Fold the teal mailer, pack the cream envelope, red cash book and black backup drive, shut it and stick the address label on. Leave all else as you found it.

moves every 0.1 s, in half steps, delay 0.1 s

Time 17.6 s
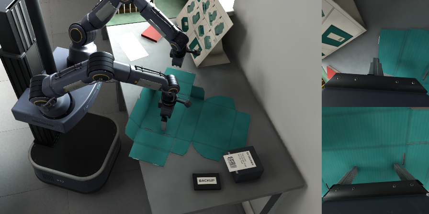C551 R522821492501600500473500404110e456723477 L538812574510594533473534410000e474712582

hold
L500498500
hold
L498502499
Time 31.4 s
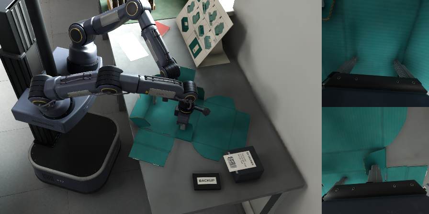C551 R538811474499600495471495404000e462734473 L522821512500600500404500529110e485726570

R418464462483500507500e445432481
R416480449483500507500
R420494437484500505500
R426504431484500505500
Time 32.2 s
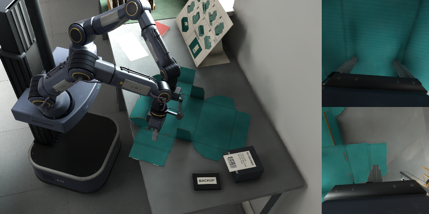C551 R506805451491595470473469409000e441712466 L522821512500600500404500529110e485727570

R460544430
R469554441
R482538466
R494514487
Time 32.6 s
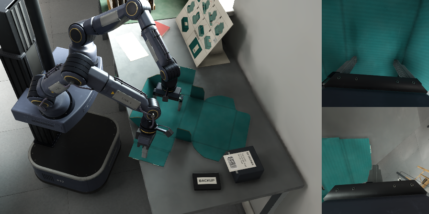C551 R496814435491594467473466410000e439712460 L522821511500600500404500529110e485726570

hold
hold
R502516501
R502532501
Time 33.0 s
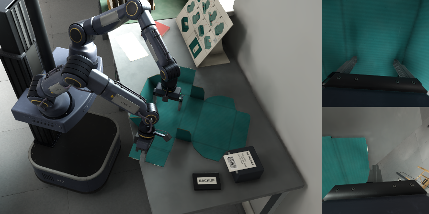C551 R495815433491594467473466410000e439713459 L522821511500600500404500529110e485726570

R499530502
R497518501
L497522501
R501502503 L498522499
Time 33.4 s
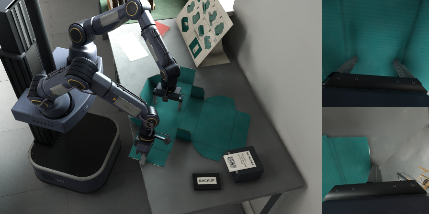C551 R496821433491594467473466410000e442715459 L522821511500600500404500529110e485726570

R502500511
R506500521
hold
R502498511
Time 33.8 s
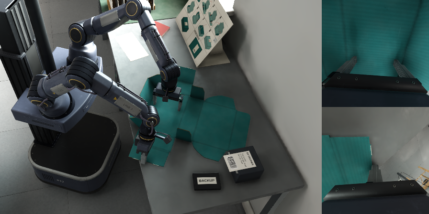C551 R496821434490594467473465410000e442715460 L522821511500600500404500529110e485727570

R502494511
R502488511
R502480511
R504474514
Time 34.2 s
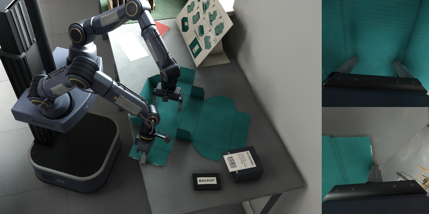C551 R496820435490594466473465410000e442715460 L522821511500600500404500529110e485727570

R506466521
R508460528504498499500
R509458535514498496500
R511464542526500492500
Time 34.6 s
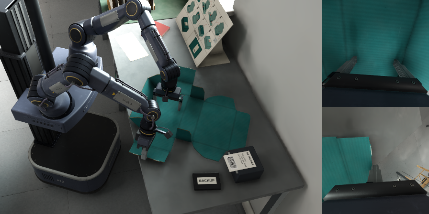C551 R496813436490594466473465410000e439712461 L522821511500600500404500529110e485727570

R513470544530500491500
R513478549528498492500
R514486551
R513492555
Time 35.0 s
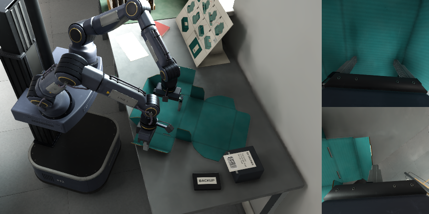C551 R499806443495598483471482406000e434710458 L522821511500600500404500529110e485727570

R514498553504498499500
R513502549
R514506547 L497522501
R513504544 L499522504
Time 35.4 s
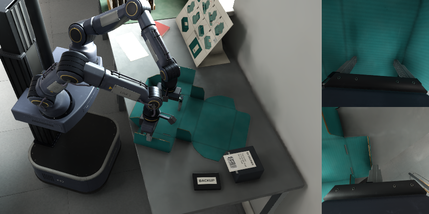C551 R502805454496599486472486405000e435709461 L522821511500600500404500529110e485727570

R509478535
R511450523501500498500
R539452509501500492500
R568470498503500486500
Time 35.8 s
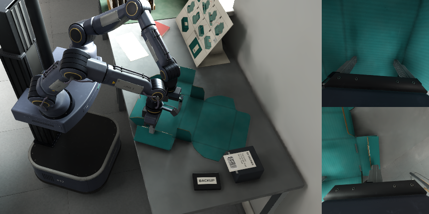C551 R504800461496599487472486405000e436709464 L522821511500600500404500529110e485726570

R583480492504500482500
R585482491504498480500
R587488493504498480500
R585496497504500482500
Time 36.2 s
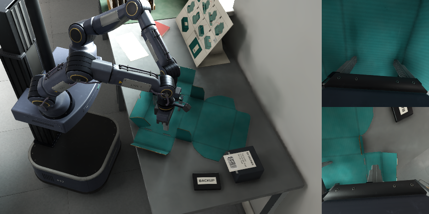C551 R521795460508599489471492405000e442713464 L522821511500600500404500529110e485726570

R589502498504500482500
R587510500502498482500
R582524502501498485500
R572540505501500490500
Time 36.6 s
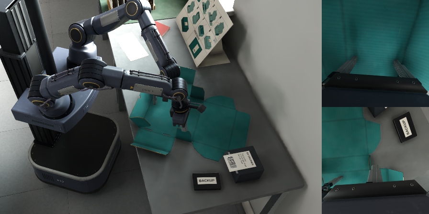C551 R540795459521597492471498404000e451722465 L522821511500600500404500529110e485726570

R551562506
R528574505
R509548503
hold
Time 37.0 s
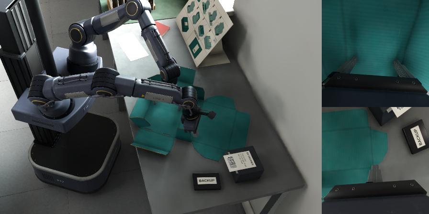C551 R552808460525597493471500404000e461735467 L522821511500600500404500529110e485726570

hold
hold
R489500502 L501520503
R479500506e487482489 L501520503500498500500
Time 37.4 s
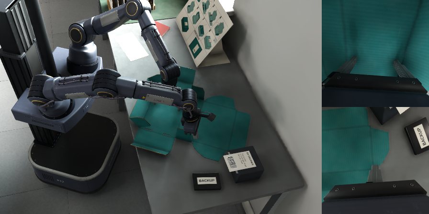C551 R552810460525597492471500404000e461735467 L522821511500600500404500529110e485726570

R481494506
R484490505
R478480508
R472472509
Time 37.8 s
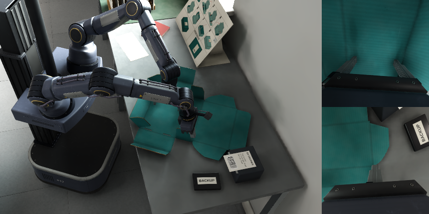C551 R549808461526596492471500404000e458731466 L522821511500600500404500529110e485726570

R465470511
R460474512
R456482517
R458488519
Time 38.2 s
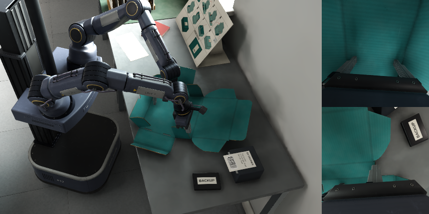C551 R543802463527596492471500404000e452723465 L522821511500600500404500529110e485726570

R454494523
R452504522
R454510523
R454516523
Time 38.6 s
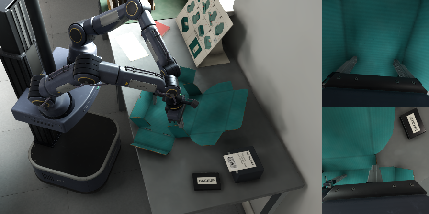C551 R535798467527596492471500404000e445715466 L522821511500600500404500529110e485727570

R455522521
R456528519 L501512503500498500460
R459534514 L501476504501498498460
R463538511 L502432507501498498460
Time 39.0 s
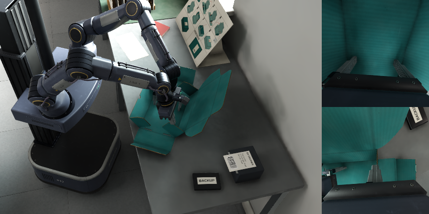C551 R526800472526596492471500404000e440710467 L522821511500600500404500529110e485727570

R475534504 L496398511499500497460
L492398523499500497468
R498516499 L488410547499500497500
R498512499 L481428568499500497500
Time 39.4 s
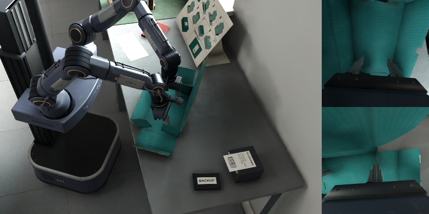C551 R521804473526596492471500404000e438709467 L521804515502600500404502528070e479718576

L477454587e462460576
L477482594501500498500
L479516586
L483536570501502498500
